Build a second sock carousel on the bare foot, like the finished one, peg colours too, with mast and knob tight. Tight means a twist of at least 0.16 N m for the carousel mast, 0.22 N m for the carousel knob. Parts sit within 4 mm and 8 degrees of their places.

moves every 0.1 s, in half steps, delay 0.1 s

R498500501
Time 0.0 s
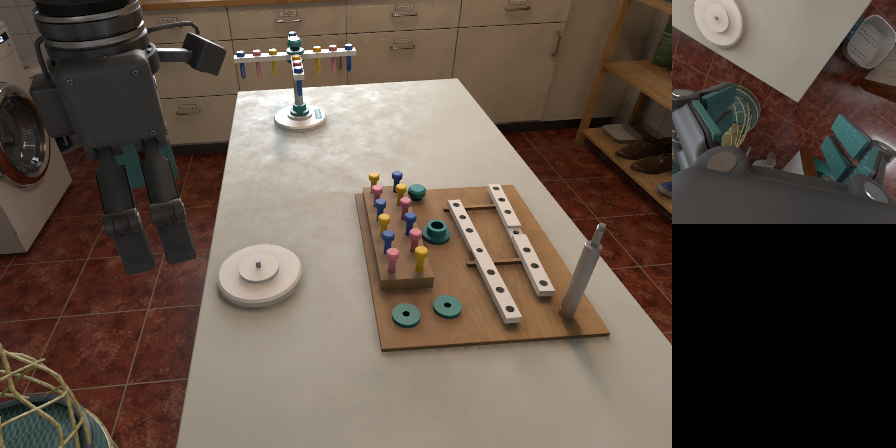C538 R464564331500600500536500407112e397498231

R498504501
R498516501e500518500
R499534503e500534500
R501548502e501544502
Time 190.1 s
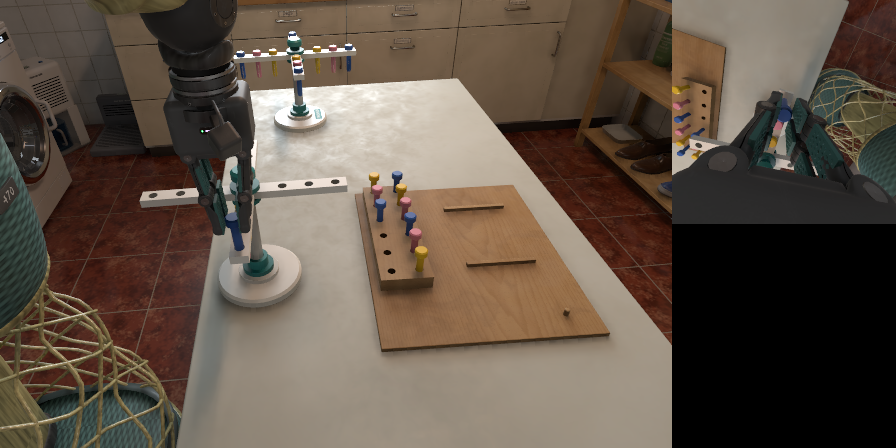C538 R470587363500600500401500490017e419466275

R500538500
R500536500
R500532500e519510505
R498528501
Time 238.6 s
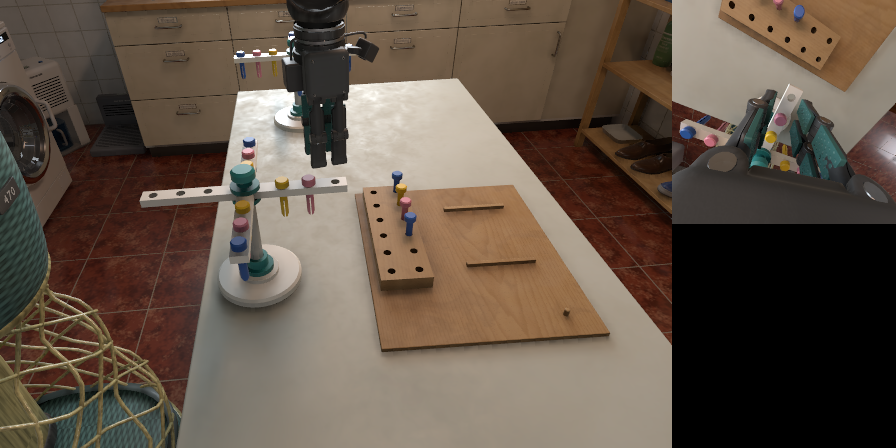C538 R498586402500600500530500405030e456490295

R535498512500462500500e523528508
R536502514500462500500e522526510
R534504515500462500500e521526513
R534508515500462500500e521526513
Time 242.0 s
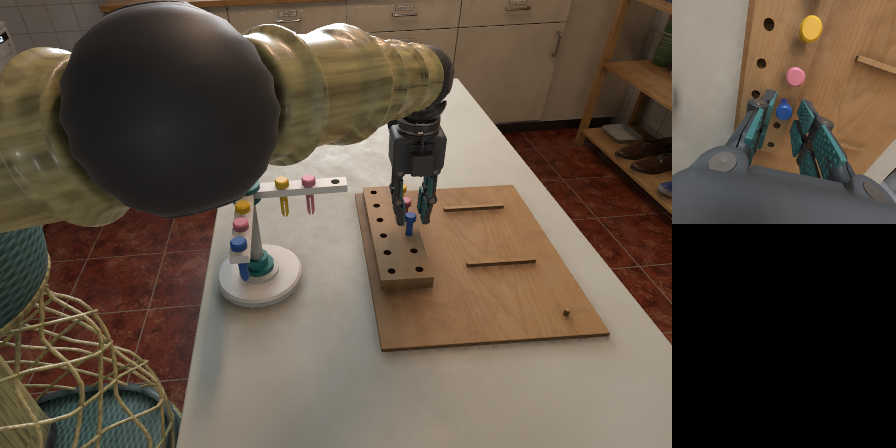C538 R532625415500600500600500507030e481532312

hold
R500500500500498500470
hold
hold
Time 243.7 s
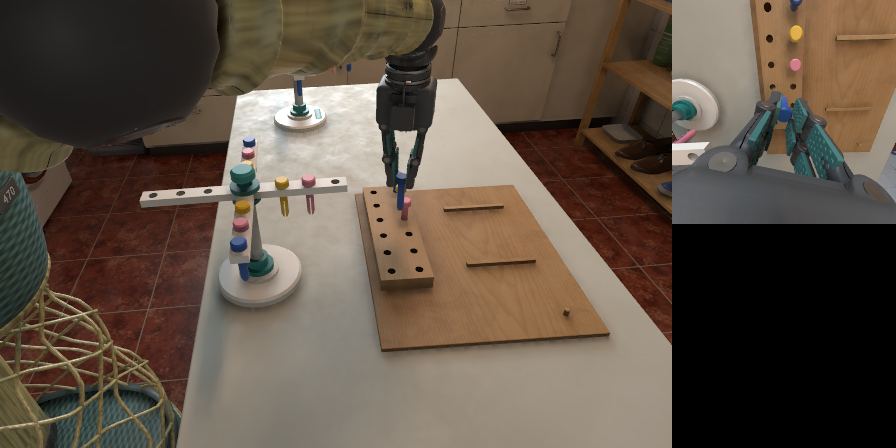C538 R526603412501600500596499473017e476518307

R482466492500536500500e485470490
R480464493498536501500e484468493
R479464491498538501500e482468492
R481466490500538500500
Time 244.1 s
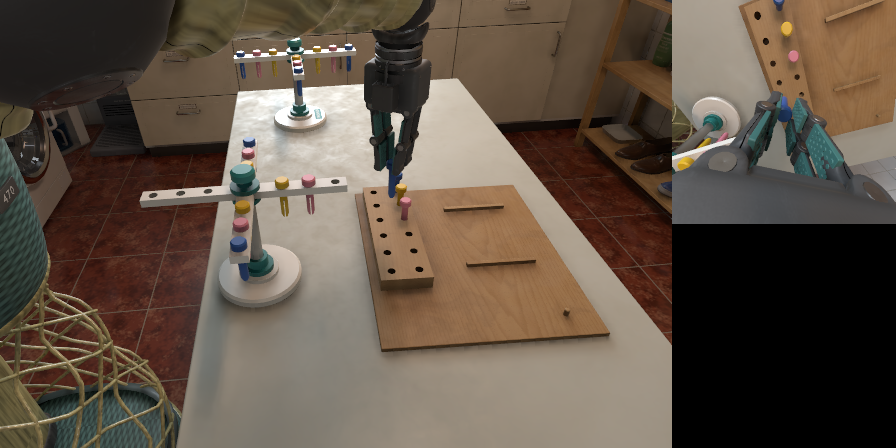C538 R522595410500600500585500447017e472511305

R481466490500536500500
R481464490500536500500
R479466491500536500500e481470490
R479464491501536502500e482472489
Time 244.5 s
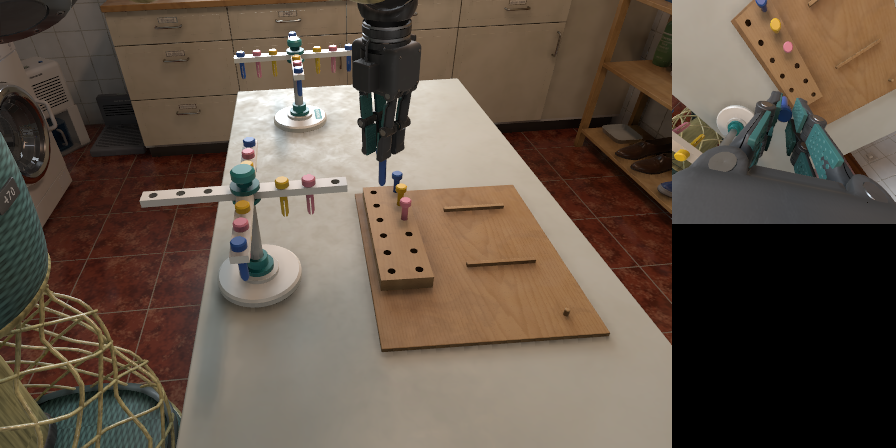C538 R517587408501600500564499423017e466502302

R479464491501538502500e481470490
R478466490500538500500e477468492
R476468491500536500500e474468492
R473468490500536500500e474468492
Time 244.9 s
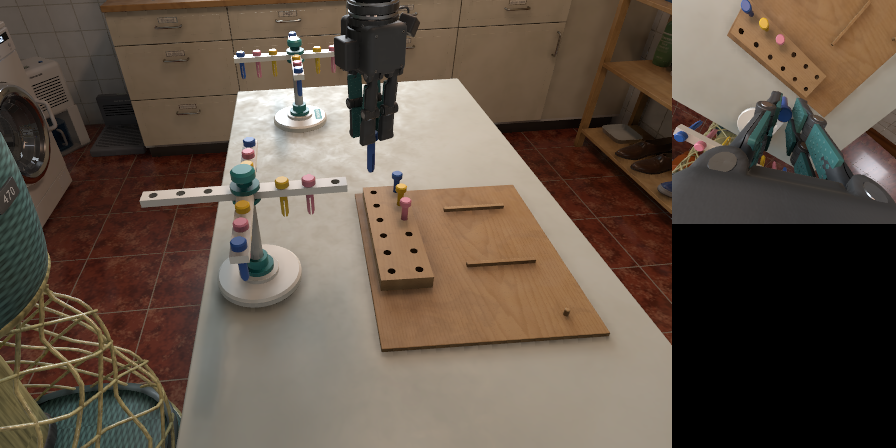C538 R513580406500600500543500410017e463497300

R470472488498532501500
R469476486498530501500
R469484486500524500500
R467492487501518502500
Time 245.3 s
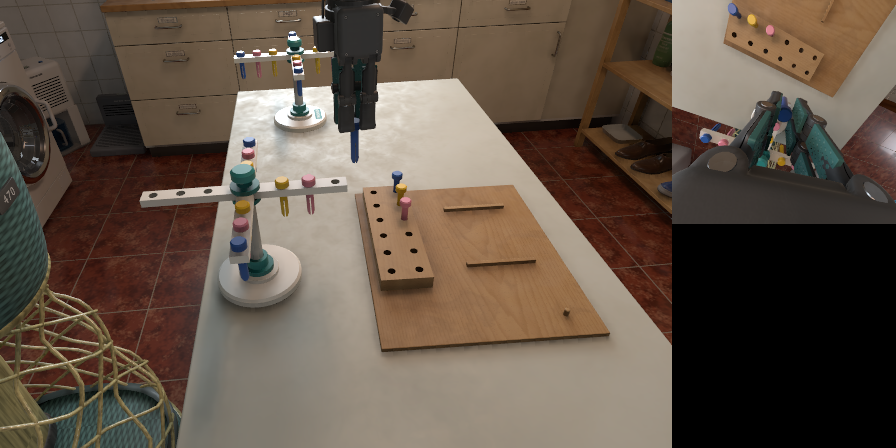C538 R507574403500600500520500402017e457489298

R471504487501514502500e490492483
R478514490500508500500e496500486
R485522495
R491522496
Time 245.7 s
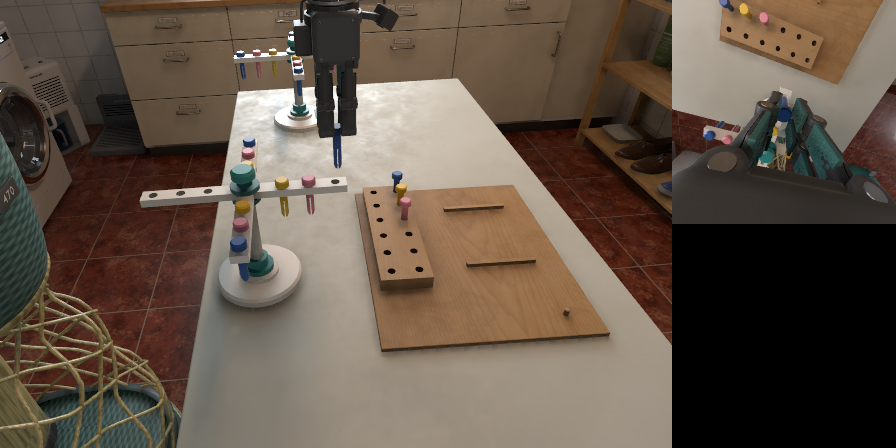C538 R501577400500600500511500401017e454487294

R495518499
R497514499
R500508500
hold
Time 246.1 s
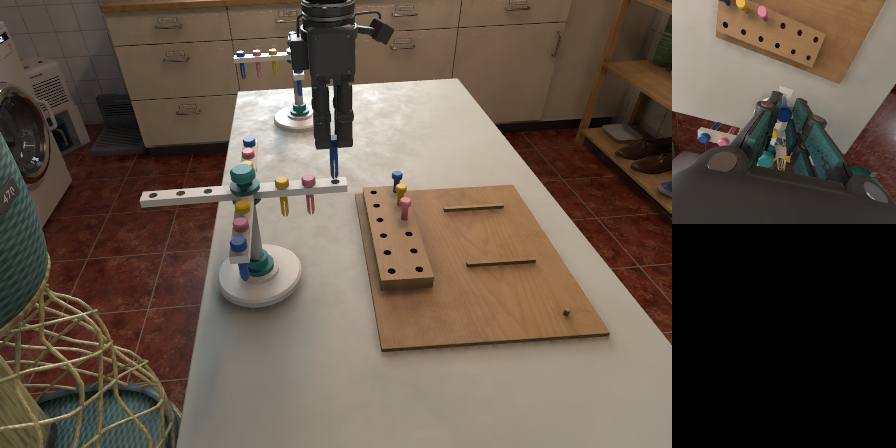C538 R500580400500600500511500401017e454488294

R501500502500502500500
hold
hold
R498504501
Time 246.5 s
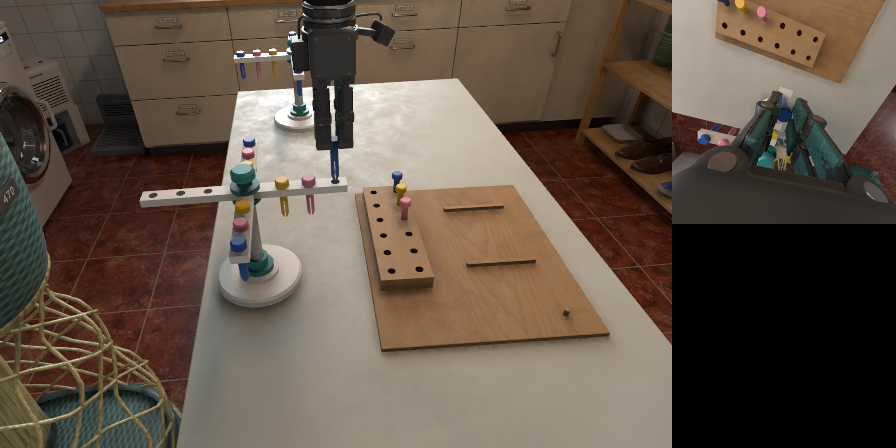C538 R500580400500600500511500401017e454488294

R498510501
R500518500
R500524500e509512499
R500526500e512514500
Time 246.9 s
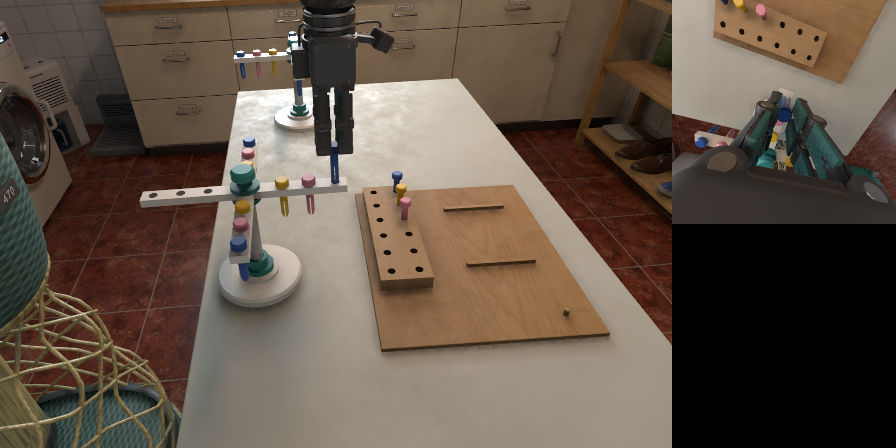C538 R500583400500600500511500401017e455489295

R498530501
R498536501
R500538500
R500538500
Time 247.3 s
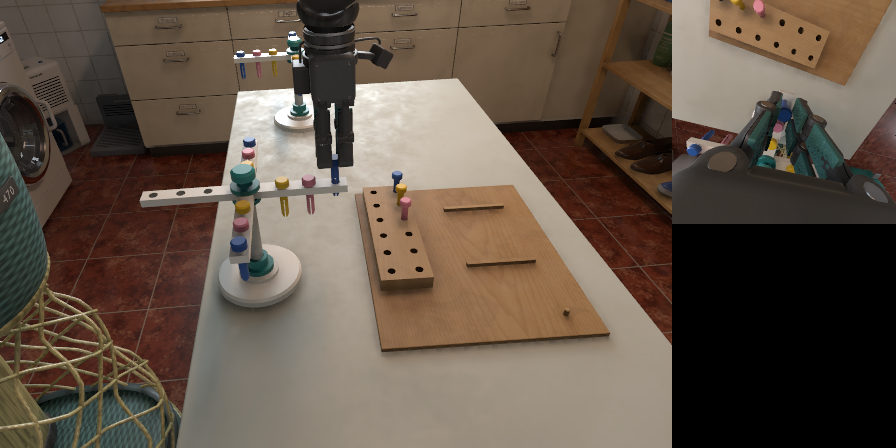C538 R500589400500600500510500401017e457490296

R498536501
R498534501e513516502
R500528500
R500514500
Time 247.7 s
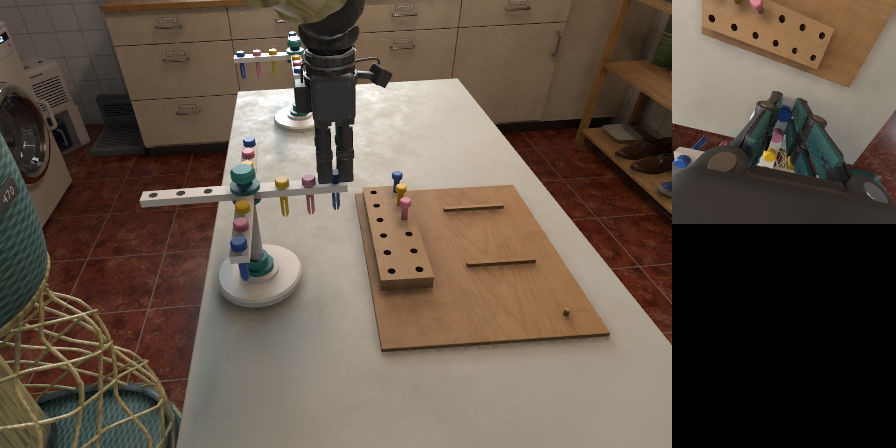C538 R500595400500600500511500401017e459493296

R498502501500500500513
hold
hold
hold
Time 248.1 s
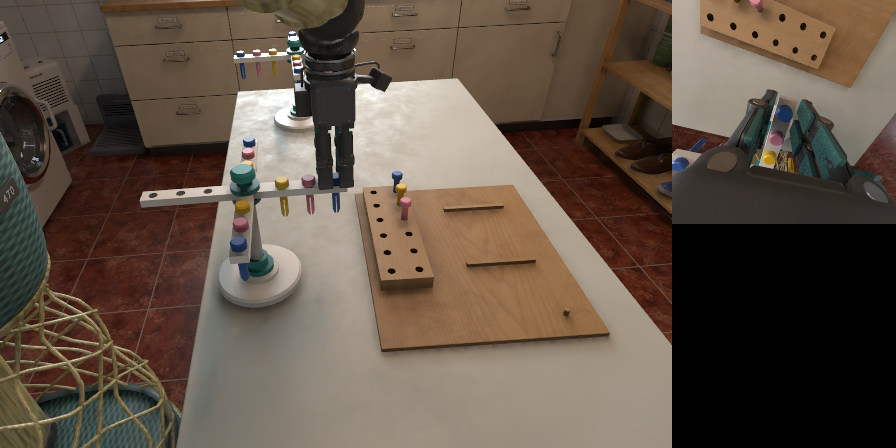C538 R500595400500600500511500401030e459493296

R500498500
hold
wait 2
R501480502
R503462505500498500500
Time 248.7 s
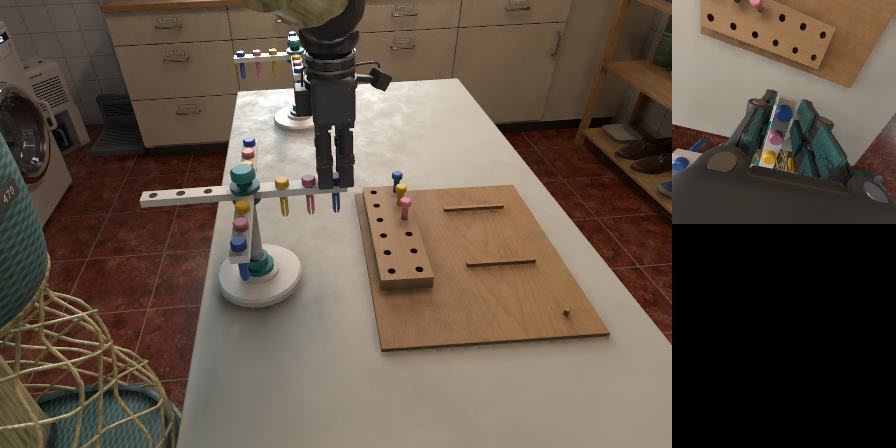C538 R500595400500600500511500401030e458492296

R513460518500488500500e502500508
R523470531500476500500e514512520
R528486532498468501500e520518523
R524498530500464500500e522522522
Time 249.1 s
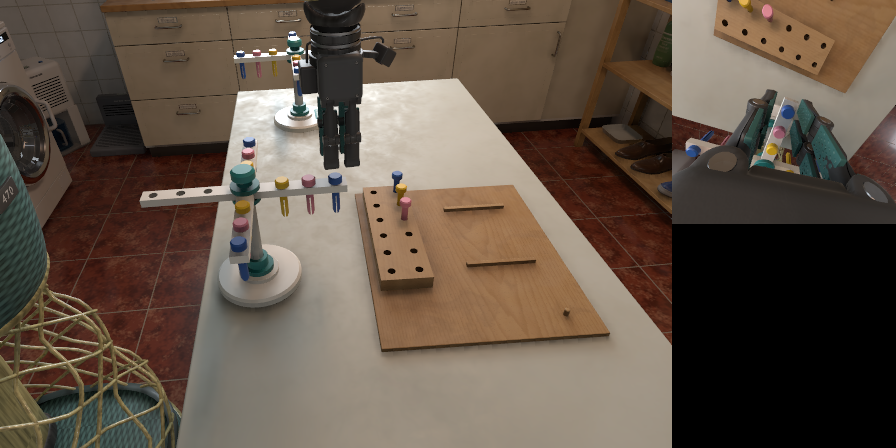C538 R504587405500600500523500403030e460493299

R522504529500462500500e522524522
R522508529500462500500e522526522
R523512528500462500500e524528521
R522514526500462500500e521528520
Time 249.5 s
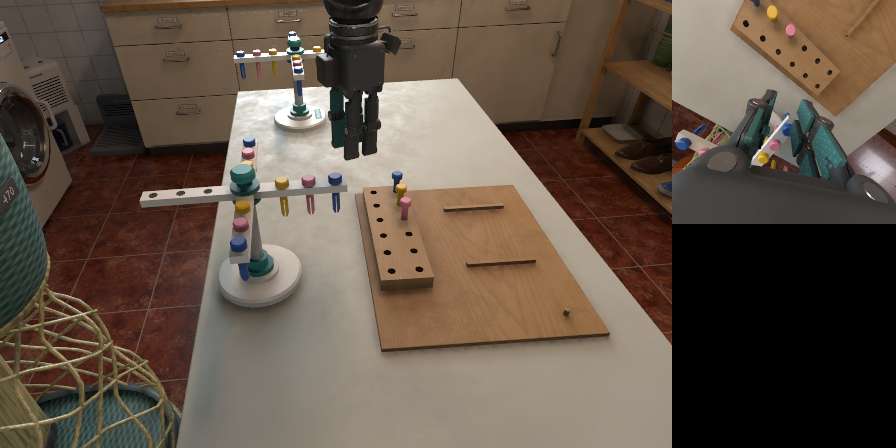C538 R509588411500600500550500413030e465499304

R520516526499462498500e521528520
R518518527499462498500
R520518526502462499500
R519520524502462499500
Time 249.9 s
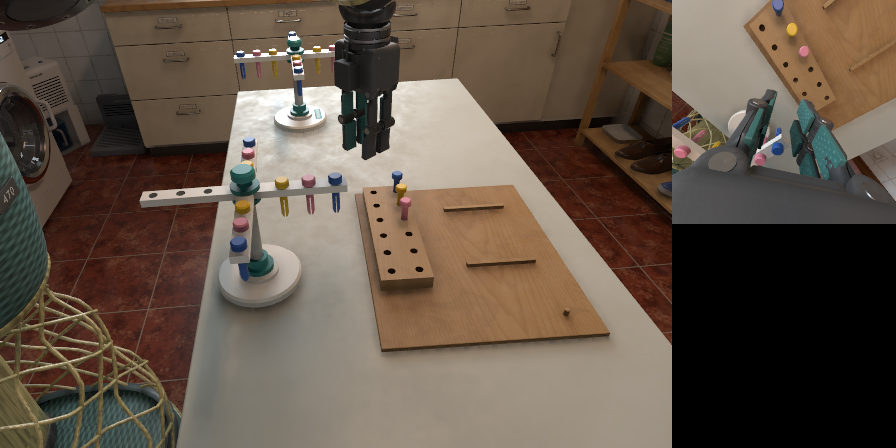C538 R514592417500600499573500431030e470505309

R520518523500462500500
R519520524500462500500e519532521
R519522524500464500500e519534517
R518524522500464500500e518534519
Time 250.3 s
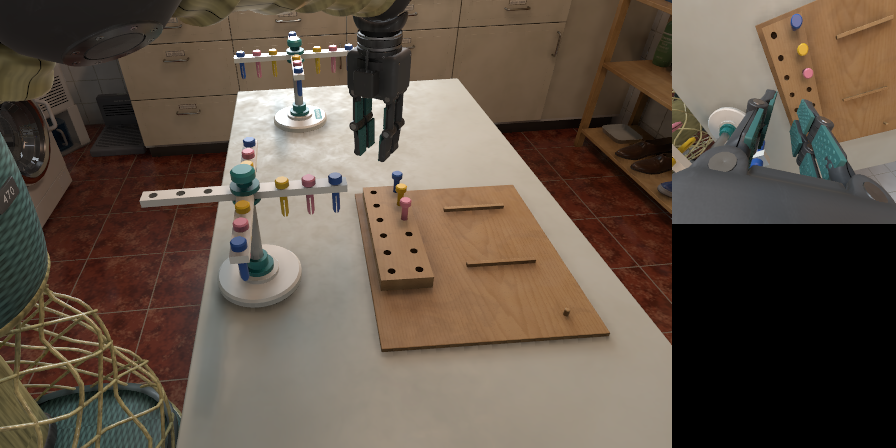C538 R517596421500600500588500452030e473510313

R519522524500462500500e517532520
R519524524499462498500
R520526526501464497500
R521532527502468499500
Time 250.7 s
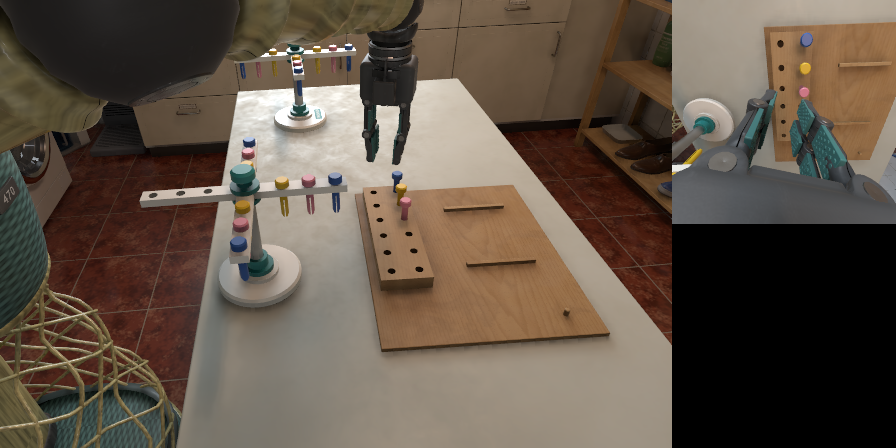C538 R522601426500600499598500479030e477517318

R523536528500472500500
R524542530500476500500e516540532
R523544531500484500500e514540531
R520544526500490500500e512538528
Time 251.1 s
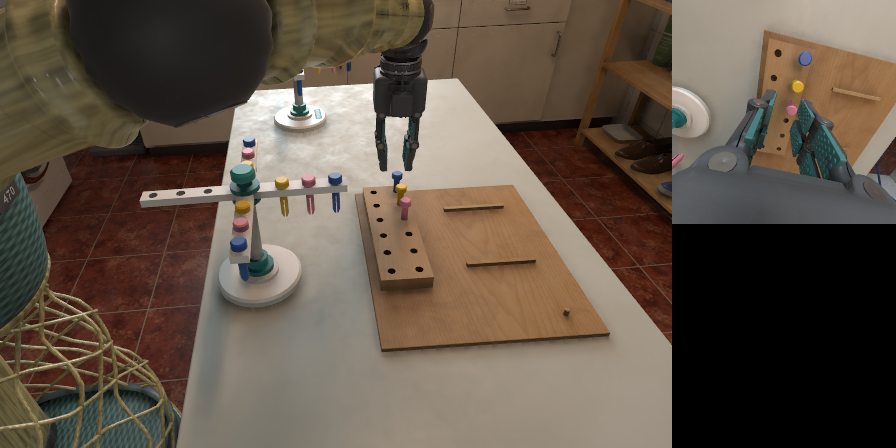C538 R527609433500600500600500501030e480525325

R517538520501494497500
R512532516
R505524509
R503516505500500500500
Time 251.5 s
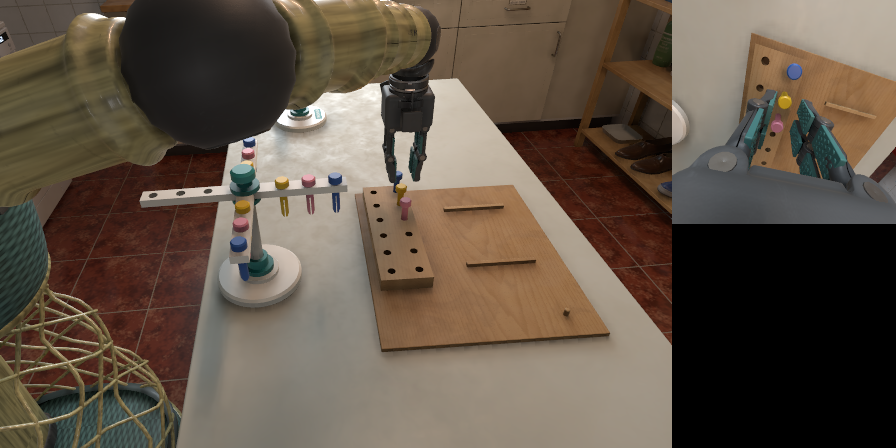C538 R531618437500600500600500507030e482532331

R501508502
hold
hold
hold
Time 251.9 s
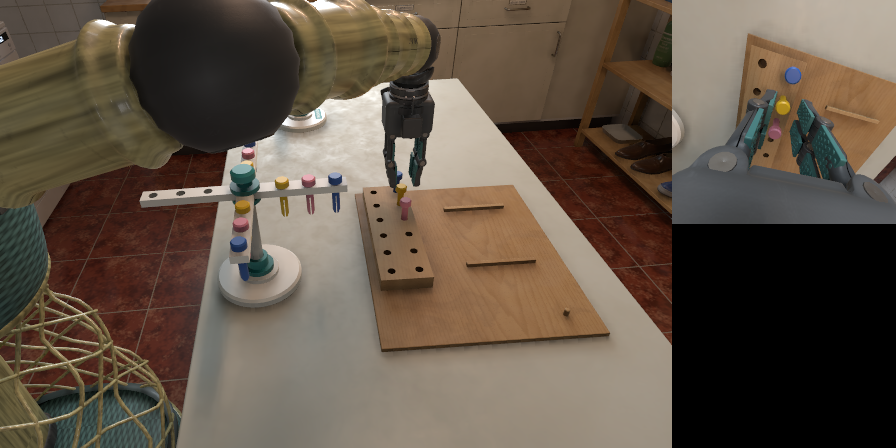C538 R531620438500600500600500507030e483532332

hold
R500510500
R497520499
R497524499
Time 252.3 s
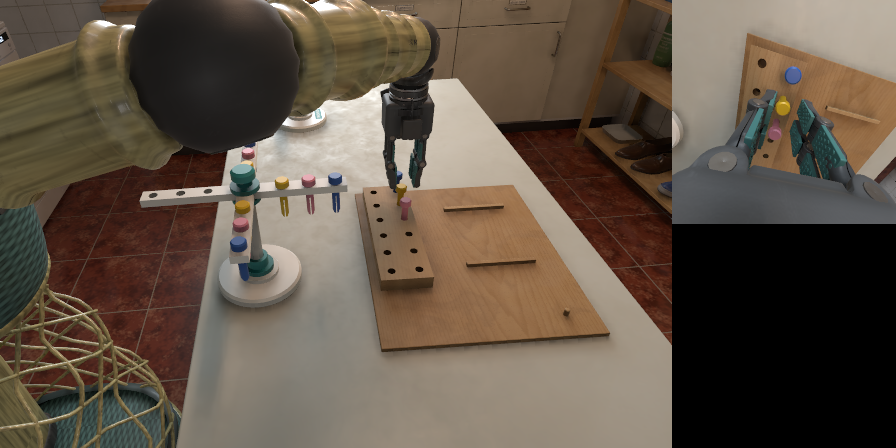C538 R531622438500600500600500507030e483533332

R498520501
R498512501
hold
hold
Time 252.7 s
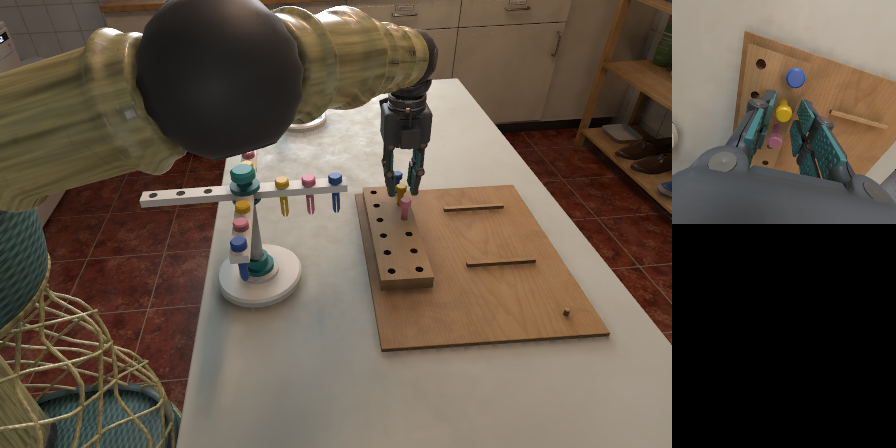C538 R531625438500600500600500507030e483534332

R500500500500500500470
hold
hold
R500500500
hold
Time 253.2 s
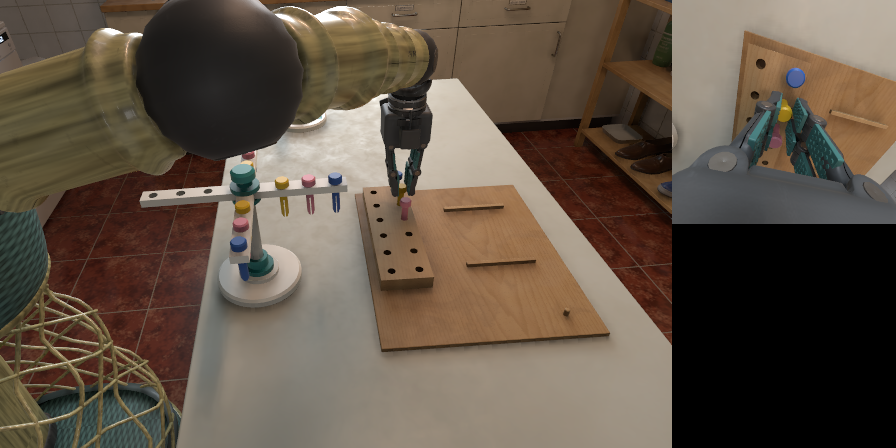C538 R531625438500600500600500507017e483534332

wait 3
R500480500e499496494
R497458499e497486490
R491440496e492472486
R481434490500504500500
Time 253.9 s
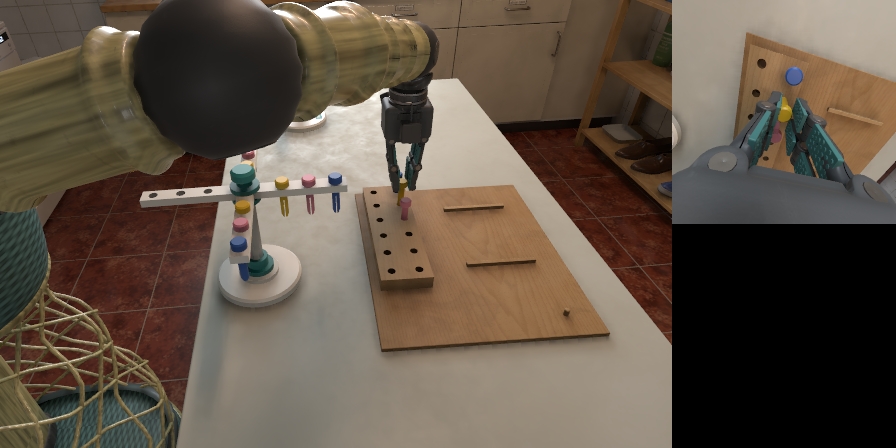C538 R530619437500600500600500507017e482531330

R464432482500514500500
R449434472500524500500
R445440469501532502500e479448457
R446448471499536503500e480456461
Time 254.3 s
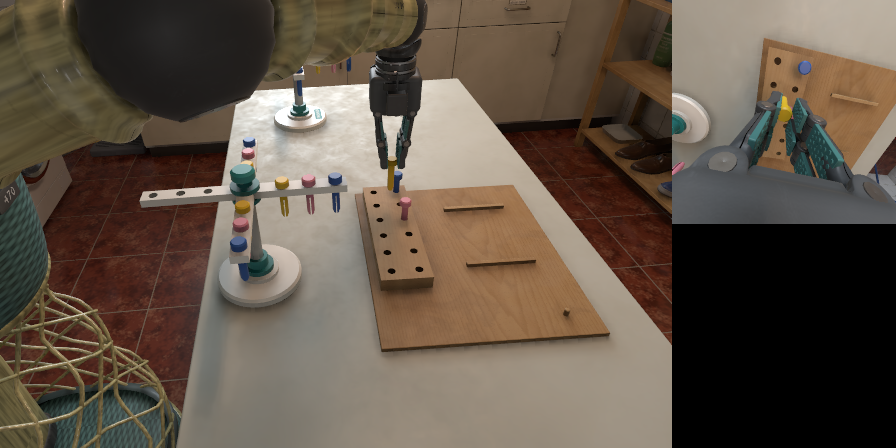C538 R522605433501600500600499493017e478519322

R450456474499538503500e478456466
R450454474498538501500e475452466
R447452473498538501500
R449454472501538502500
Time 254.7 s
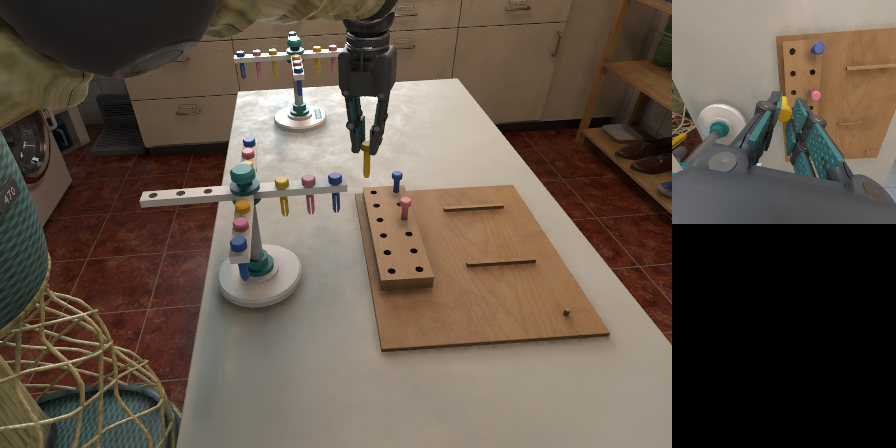C538 R511594427501600500594499466017e472508315

R449456472501538502500
R449454472499538503500e469456467
R449454472498536501500e467458468
R450456474500536500500e466456469
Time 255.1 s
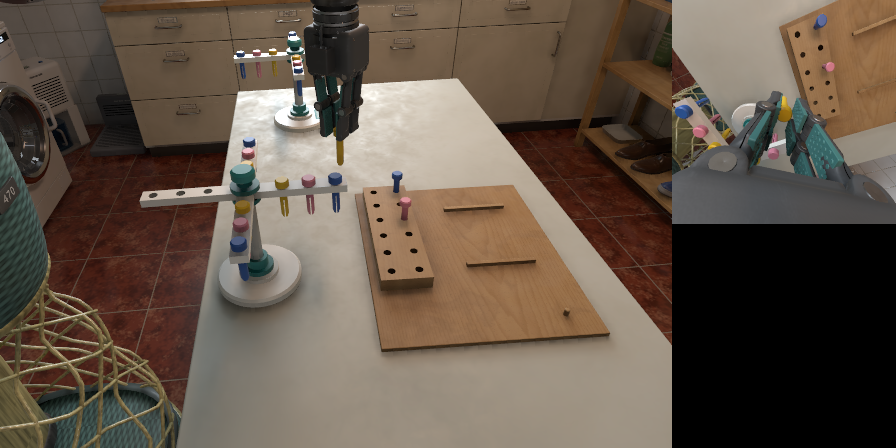C538 R501586421500600500582500443017e467500309

R450456474501538502500e462456471
R449454472501538502500e460456470
R449456472498536501500e461458472
R447458473498536501500
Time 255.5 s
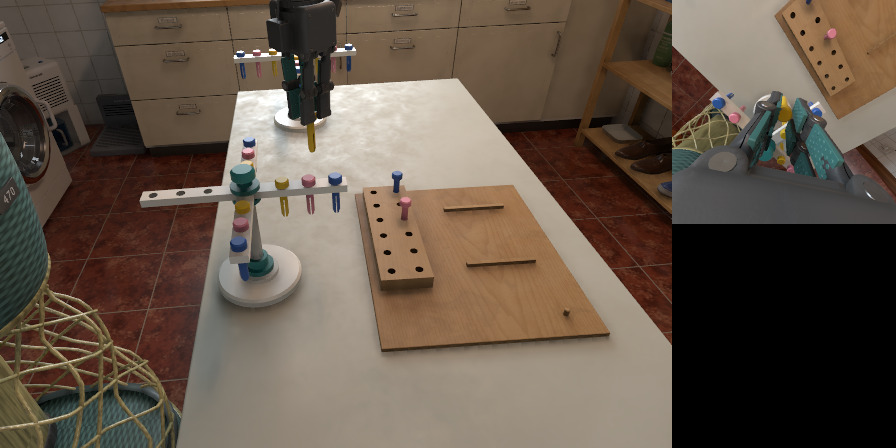C538 R490576415501600501563500422017e458490302

R444464472501538502500
R442470469501536502500
R440478465498536501500e456466468
R439486466498534501500e459472469
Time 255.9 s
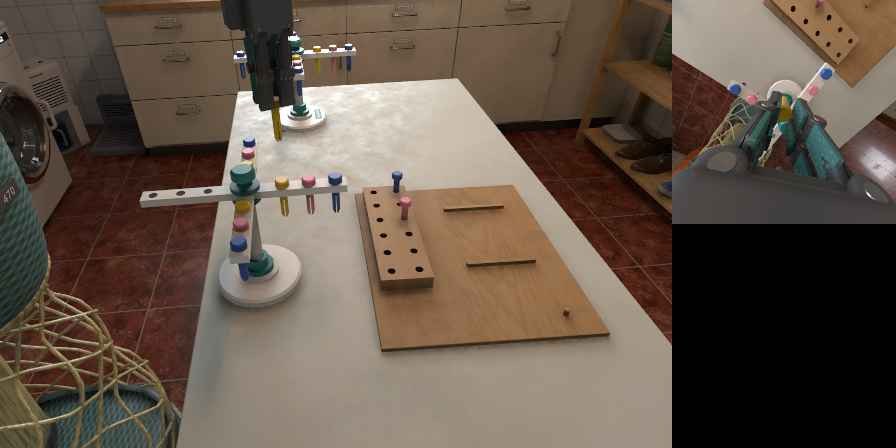C538 R477568409501600500539500408017e448480295

R437498467501528502500e460474468
R437506467501524502500e464480470
R442518469498518501500e472486475
R452528473498512501500e480492482
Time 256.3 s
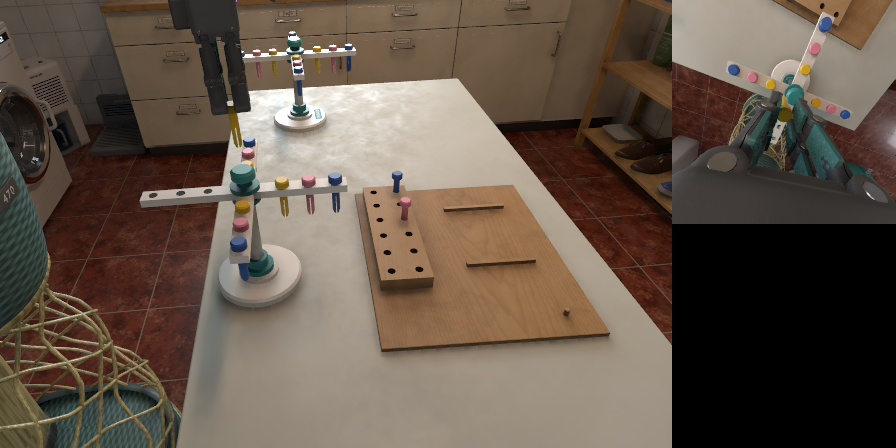C538 R462568400501600500515500401017e438474287

R463534480e489498485
R470536485501504502500e498502492
R481534490e503504498
R488530495500500500500e507504500
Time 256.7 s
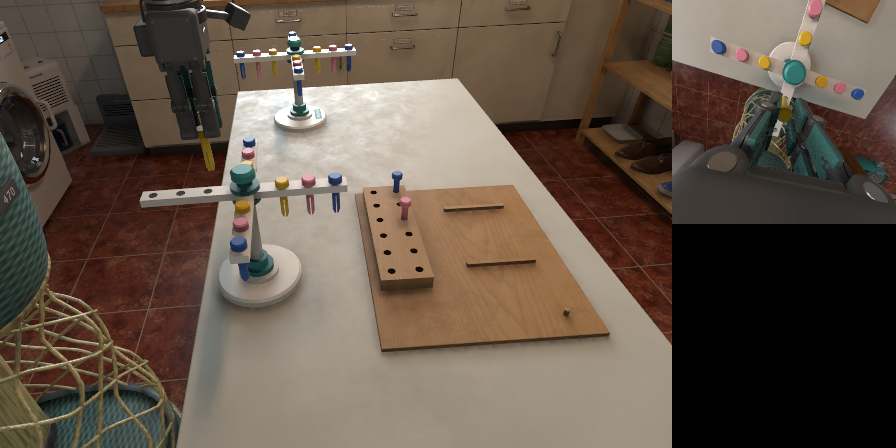C538 R455574396500600500511500401017e436474285

R495522499
R497514499
R499508498
R500504500
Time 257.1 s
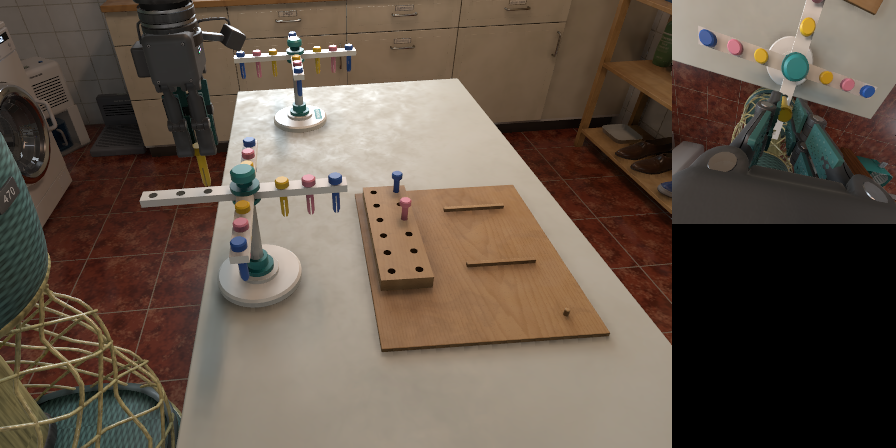C538 R453580395500600500511500401017e437474285

hold
hold
hold
R499504498
R499510498
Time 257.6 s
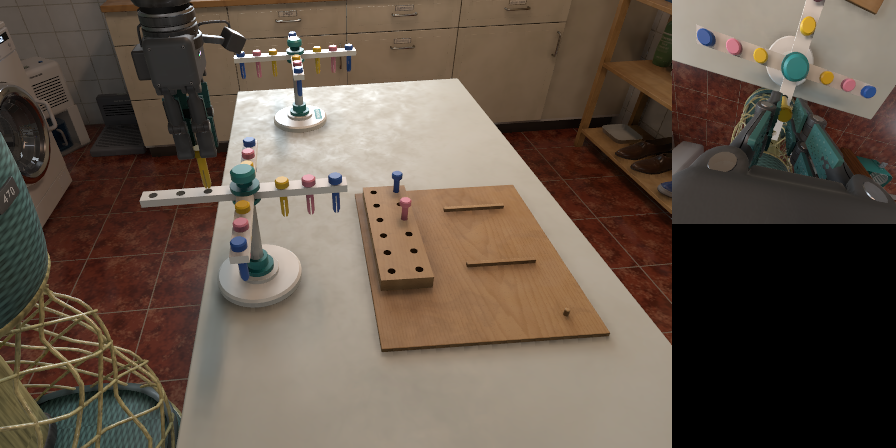C538 R453580395500600500511500401017e438475286

R500518500
R500524500
R500528500
R501530502e516510507
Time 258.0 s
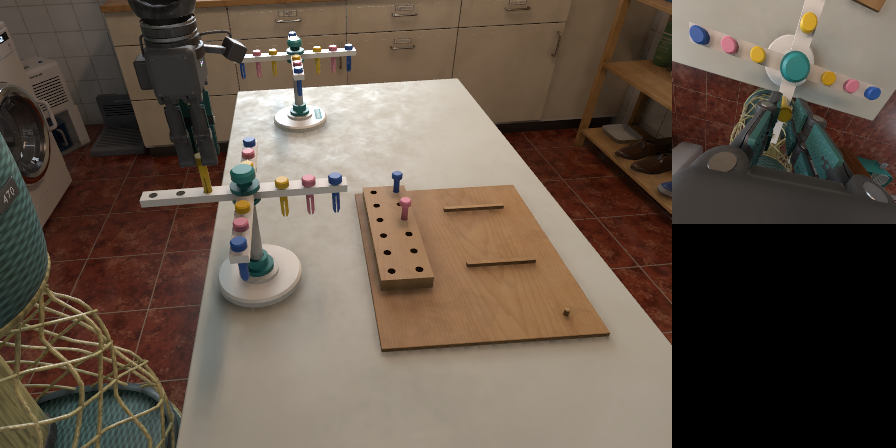C538 R453583395500600500511500401017e439475287

R501534502e518512508
R501536502e515510510
R499534503e513508511
R499532503e513508511
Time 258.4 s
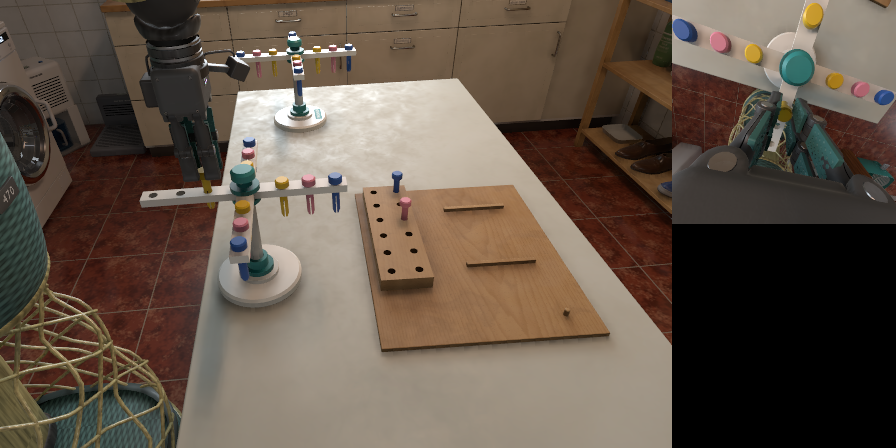C538 R453590395500600500511500401017e442477289

R501532502
R501528502
R501518502
hold
